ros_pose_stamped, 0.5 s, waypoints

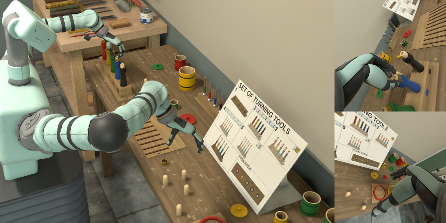R 462 -325 265, 0 0 -100, 78 -63 0, 81, tips 13 -10 103, 18 89 104, 3 90 105. L 502 476 175, 8 -4 -100, -80 60 -9, 13, tips 12 -25 105, 20 -51 105, 5 -50 102. Base. Camera -12 -1264 1146, 33 74 -58, 91 -40 0
right_pose: {position: {x: 0.4618, y: -0.3245, z: 0.2646}, orientation: {x: -0.903, y: -0.430, z: -0.001, w: 0.002}}
right_gripper: {position: 0.0806}
right_thumb: {thumb_x: 0.0126, thumb_y: -0.0104, thumb_z: 0.1033}
right_index: {index_x: 0.0178, index_y: 0.0890, index_z: 0.1043}
right_middle: {middle_x: 0.0034, middle_y: 0.0896, middle_z: 0.1053}
left_pose: {position: {x: 0.5025, y: 0.4765, z: 0.1750}, orientation: {x: -0.447, y: 0.893, z: -0.036, w: 0.029}}
left_gripper: {position: 0.0135}
left_thumb: {thumb_x: 0.0123, thumb_y: -0.0247, thumb_z: 0.1047}
left_index: {index_x: 0.0198, index_y: -0.0513, index_z: 0.1049}
left_middle: {middle_x: 0.0051, middle_y: -0.0502, middle_z: 0.1023}
base: {forward: 0.0000, left: 0.0000, turn_left: 0.000}

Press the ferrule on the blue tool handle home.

right_pose: {position: {x: 0.4638, y: -0.3221, z: 0.2648}, orientation: {x: -0.903, y: -0.430, z: 0.000, w: 0.002}}
right_thumb: {thumb_x: 0.0126, thumb_y: -0.0103, thumb_z: 0.1033}
left_pose: {position: {x: 0.5017, y: 0.4764, z: 0.1901}, orientation: {x: -0.443, y: 0.896, z: -0.029, w: 0.017}}
left_gripper: {position: 0.0147}
left_thumb: {thumb_x: 0.0127, thumb_y: -0.0242, thumb_z: 0.1052}
left_index: {index_x: 0.0198, index_y: -0.0526, index_z: 0.1056}
left_middle: {middle_x: 0.0050, middle_y: -0.0502, middle_z: 0.1033}
base: {forward: -0.0001, left: -0.0001, turn_left: 0.000}
